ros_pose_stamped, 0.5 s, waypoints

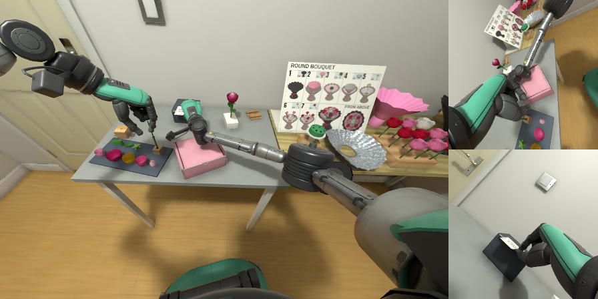R 745 -1 87, 74 4 -67, 66 14 74, 0, tips 16 42 123, 17 53 126, 7 45 63, -10 41 57, -22 41 51. L 494 110 217, -2 3 -100, -30 95 4, 4, tips 15 -33 124, 16 -61 126, 6 -44 75, -10 -40 67, -21 -39 60. Base. Camera 147 -19 489, 64 -18 -75, -23 -97 3
right_pose: {position: {x: 0.7455, y: -0.0013, z: 0.0865}, orientation: {x: 0.592, y: 0.695, z: 0.282, w: 0.295}}
right_gripper: {position: 0.0000}
right_thumb: {thumb_x: 0.0158, thumb_y: 0.0422, thumb_z: 0.1234}
right_index: {index_x: 0.0172, index_y: 0.0529, index_z: 0.1257}
right_middle: {middle_x: 0.0065, middle_y: 0.0447, middle_z: 0.0632}
right_ring: {ring_x: -0.0098, ring_y: 0.0412, ring_z: 0.0567}
right_little: {little_x: -0.0217, little_y: 0.0411, little_z: 0.0514}
left_pose: {position: {x: 0.4941, y: 0.1102, z: 0.2171}, orientation: {x: 0.150, y: -0.988, z: -0.018, w: 0.009}}
left_gripper: {position: 0.0043}
left_thumb: {thumb_x: 0.0151, thumb_y: -0.0329, thumb_z: 0.1244}
left_index: {index_x: 0.0155, index_y: -0.0607, index_z: 0.1257}
left_middle: {middle_x: 0.0059, middle_y: -0.0437, middle_z: 0.0748}
left_ring: {ring_x: -0.0099, ring_y: -0.0401, ring_z: 0.0666}
left_little: {little_x: -0.0213, little_y: -0.0392, little_z: 0.0596}
base: {forward: 0.0000, left: 0.0000, turn_left: 0.000}

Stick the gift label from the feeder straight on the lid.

right_pose: {position: {x: 0.7460, y: 0.0006, z: 0.0893}, orientation: {x: 0.547, y: 0.749, z: 0.132, w: 0.351}}
right_thumb: {thumb_x: 0.0169, thumb_y: 0.0602, thumb_z: 0.1154}
right_index: {index_x: 0.0205, index_y: 0.0305, index_z: 0.1151}
right_middle: {middle_x: 0.0065, middle_y: 0.0455, middle_z: 0.0623}
right_ring: {ring_x: -0.0099, ring_y: 0.0422, ring_z: 0.0562}
right_little: {little_x: -0.0215, little_y: 0.0415, little_z: 0.0509}
left_pose: {position: {x: 0.4943, y: 0.1102, z: 0.2170}, orientation: {x: 0.150, y: -0.988, z: -0.018, w: 0.009}}
left_gripper: {position: 0.0046}
left_thumb: {thumb_x: 0.0149, thumb_y: -0.0330, thumb_z: 0.1248}
left_index: {index_x: 0.0153, index_y: -0.0610, index_z: 0.1258}
left_middle: {middle_x: 0.0058, middle_y: -0.0436, middle_z: 0.0748}
left_ring: {ring_x: -0.0100, ring_y: -0.0402, ring_z: 0.0662}
left_little: {little_x: -0.0210, little_y: -0.0392, little_z: 0.0597}
